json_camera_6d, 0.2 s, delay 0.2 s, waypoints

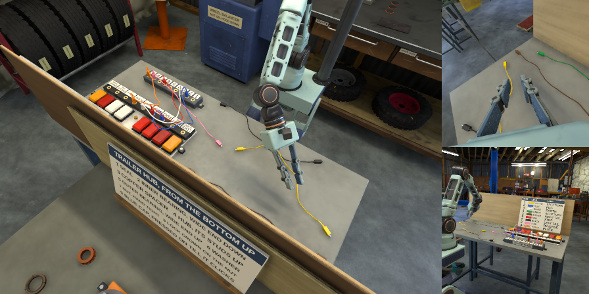R 230 106 815, 34 92 17, -88 38 -30, 28. Base. Camera 836, 3 -59 -81
{"arm": {"position": [0.230, 0.106, 0.815], "rotation": [0.341, 0.042, -0.939, -0.876, 0.378, -0.301], "gripper": 0.028}, "base": [0.000, 0.000, 0.000]}

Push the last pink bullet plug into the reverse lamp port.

{"arm": {"position": [0.161, 0.044, 0.846], "rotation": [0.351, 0.033, -0.936, -0.866, 0.393, -0.310], "gripper": 0.028}, "base": [0.000, 0.000, 0.000]}
